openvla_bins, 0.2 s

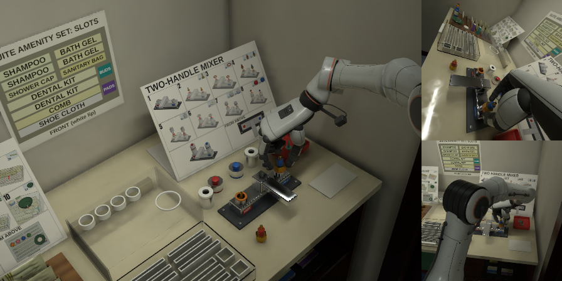R 193 63 1283, 5 76 65, -99 12 -6, 17, tips 21 40 176, 22 95 178, 9 61 105, -14 57 94, -31 56 84. Base. Camera 964, -6 -77 -64

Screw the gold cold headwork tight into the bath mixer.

128 128 128 125 84 93 23 128 130 128 128 126 128 128 128 128 128 128 128 128 128 128 128 128 128
